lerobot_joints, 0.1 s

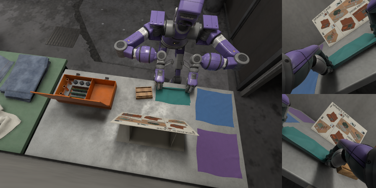R joints 117 51 -84 138 -149 90 -95, 514 -117 26, 31 0 -95, 95 -1 31, 0, tips 14 39 125, 24 47 125, 5 50 125, -10 43 55. L joints 121 44 -89 136 31 -92 90, 514 83 25, 32 0 -95, -95 1 -32, 0, tips 13 -38 125, 23 -47 125, 6 -48 125, -10 -43 56. Torso joints 274. Base. Camera 1062 -193 955, -46 -5 -89, -12 99 1
{"right_j1.pos": 117.4, "right_j2.pos": 50.8, "right_j3.pos": -83.8, "right_j4.pos": 138.0, "right_j5.pos": -148.5, "right_j6.pos": 89.9, "right_j7.pos": -94.6, "right_grip.pos": 0, "right_thumb_x.pos": 14.5, "right_thumb_y.pos": 39.3, "right_thumb_z.pos": 124.9, "right_index_x.pos": 24.5, "right_index_y.pos": 47.3, "right_index_z.pos": 124.7, "right_middle_x.pos": 5.4, "right_middle_y.pos": 49.5, "right_middle_z.pos": 125.3, "right_ring_x.pos": -9.9, "right_ring_y.pos": 43.4, "right_ring_z.pos": 55.4, "left_j1.pos": 121.4, "left_j2.pos": 43.9, "left_j3.pos": -88.8, "left_j4.pos": 136.4, "left_j5.pos": 31.0, "left_j6.pos": -92.1, "left_j7.pos": 90.3, "left_grip.pos": 0, "left_thumb_x.pos": 13.5, "left_thumb_y.pos": -37.6, "left_thumb_z.pos": 124.7, "left_index_x.pos": 22.9, "left_index_y.pos": -46.8, "left_index_z.pos": 124.5, "left_middle_x.pos": 6.5, "left_middle_y.pos": -48.0, "left_middle_z.pos": 124.9, "left_ring_x.pos": -9.9, "left_ring_y.pos": -42.9, "left_ring_z.pos": 55.6, "t1.pos": 274.1, "forward.pos": 0.0, "left.pos": 0.0, "turn_left.pos": 0.0}

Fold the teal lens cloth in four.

{"right_j1.pos": 117.4, "right_j2.pos": 50.9, "right_j3.pos": -83.8, "right_j4.pos": 138.2, "right_j5.pos": -148.5, "right_j6.pos": 90.0, "right_j7.pos": -94.6, "right_grip.pos": 0, "right_thumb_x.pos": 18.5, "right_thumb_y.pos": 70.3, "right_thumb_z.pos": 109.9, "right_index_x.pos": 19.5, "right_index_y.pos": 34.3, "right_index_z.pos": 118.7, "right_middle_x.pos": 4.4, "right_middle_y.pos": 37.5, "right_middle_z.pos": 117.3, "right_ring_x.pos": -9.9, "right_ring_y.pos": 42.4, "right_ring_z.pos": 56.4, "left_j1.pos": 121.5, "left_j2.pos": 44.1, "left_j3.pos": -88.4, "left_j4.pos": 136.3, "left_j5.pos": 32.1, "left_j6.pos": -92.0, "left_j7.pos": 90.0, "left_grip.pos": 0, "left_thumb_x.pos": 18.5, "left_thumb_y.pos": -69.6, "left_thumb_z.pos": 109.7, "left_index_x.pos": 18.9, "left_index_y.pos": -34.8, "left_index_z.pos": 118.6, "left_middle_x.pos": 4.5, "left_middle_y.pos": -35.0, "left_middle_z.pos": 116.9, "left_ring_x.pos": -9.9, "left_ring_y.pos": -42.9, "left_ring_z.pos": 56.6, "t1.pos": 274.2, "forward.pos": 0.1, "left.pos": -0.3, "turn_left.pos": 0.0}
